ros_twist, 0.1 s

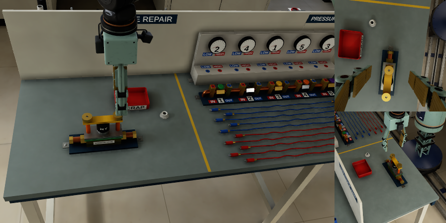R 698 482 217, 0 -2 -100, -100 4 0, 100. Camera 5 567 876, 66 -23 -71, -21 -97 12

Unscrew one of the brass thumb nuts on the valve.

twist: {linear: {x: -0.005, y: 0.036, z: -0.002}, angular: {x: -0.04, y: -0.04, z: -0.33}}
gripper: {position: 0.100}
